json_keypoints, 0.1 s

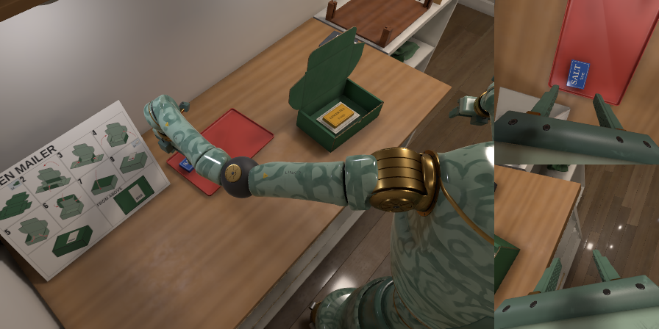R 499 -97 142, 52 -3 -86, -8 -100 -1, 60. L 301 746 83, 12 -7 -99, -51 -86 0, 65. Base. Camera -365 469 989, 58 7 -81, 11 -99 0
{"right": {"points": [437.5, -92.8, 244.6, 502.4, -57.1, 142.2, 496.3, -136.4, 141.5]}, "left": {"points": [286.7, 754.7, 201.9, 279.7, 709.7, 83.0, 322.9, 783.2, 83.2]}, "base": [0.0, 0.0, 0.000]}

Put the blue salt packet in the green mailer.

{"left": {"points": [298.7, 748.3, 189.3, 291.8, 703.3, 70.4, 335.0, 776.8, 70.6]}, "base": [-0.1, 0.1, 0.000]}
